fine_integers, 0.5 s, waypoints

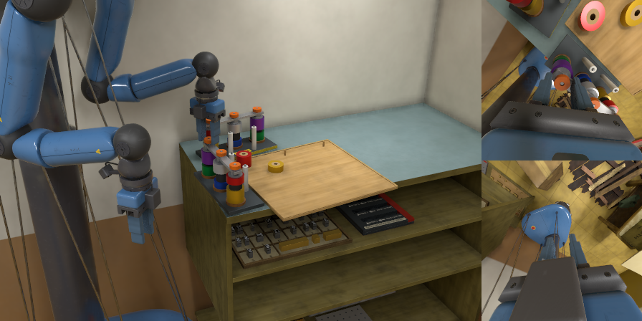R 240 -239 123, 0 0 -100, -15 -99 0, 30. L 261 243 139, 0 0 -100, 93 -38 0, 38. Base. Camera 670 -1160 808, -19 87 -46, 98 21 -1
23955,-23859,12302,-31314,2367,-6,3015,26077,24349,13868,26067,17517,50,3798,0,0,0

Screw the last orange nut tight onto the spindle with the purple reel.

23950,-23871,12259,-31312,2366,-5,3015,26144,24411,13913,11787,29119,-68,3797,-11,39,5
